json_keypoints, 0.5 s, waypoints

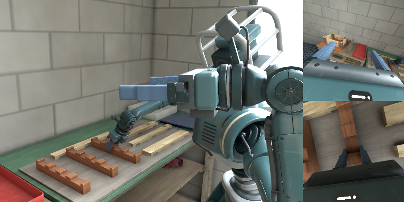R 472 -423 43, 38 -32 -87, -65 -76 0, 36. L 371 440 546, 90 -43 -12, -44 -90 -5, 110. Base. Camera 399 865 637, -9 -96 -26, -100 8 4
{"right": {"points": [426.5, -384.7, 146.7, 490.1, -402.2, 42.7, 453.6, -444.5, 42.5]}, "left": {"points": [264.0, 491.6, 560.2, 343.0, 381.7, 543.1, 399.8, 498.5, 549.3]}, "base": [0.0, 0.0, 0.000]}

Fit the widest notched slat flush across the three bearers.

{"right": {"points": [426.6, -384.8, 149.8, 496.0, -395.4, 45.8, 447.7, -451.3, 45.4]}, "left": {"points": [263.9, 491.6, 560.3, 343.0, 381.7, 543.2, 399.8, 498.5, 549.4]}, "base": [-0.2, 0.0, 0.000]}
